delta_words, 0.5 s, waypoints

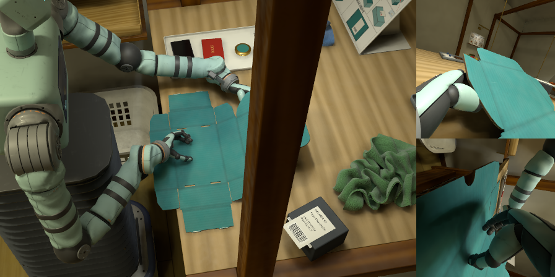R -76 1269 934, 76 64 12, -9 -7 99, 49, tips 11 8 104, 17 69 105, 3 70 105. L 117 1240 1051, 10 35 -93, -98 22 -3, 0, tips 11 -45 101, 17 -35 102, 4 -46 105. Base. Camera 2082, -1 79 61, 100 1 0

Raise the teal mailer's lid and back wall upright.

R left 1 down 7 tipleft 1 close 1t512502500i505501501m500501501 L left 26 up 16 near 10 tipaway 8 cw 16 tipright 10t508470477i498519487m501514492 B500500500
